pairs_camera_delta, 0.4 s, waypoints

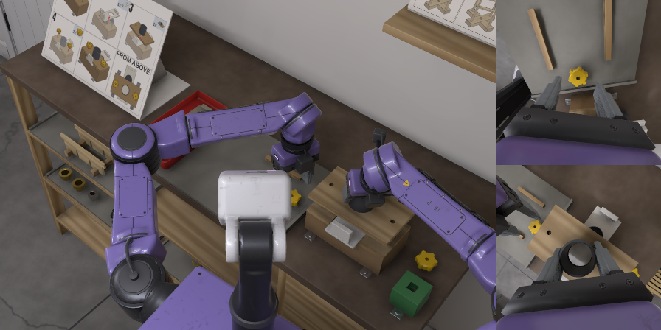R 242 62 1394, -4 28 96, 100 -6 6, 58. L 102 40 1498, -1 68 73, 87 -35 34, 62. Base. Camera 1199, 1 -68 -73

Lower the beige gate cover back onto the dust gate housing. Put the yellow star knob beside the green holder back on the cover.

R: position x=+0 y=+9 z=+8 rotation rx=+0.0 ry=-0.1 rz=-0.1 grip=-10 | L: position x=+0 y=+0 z=+0 | base forward=+0 left=+0 turn_left=+0.0
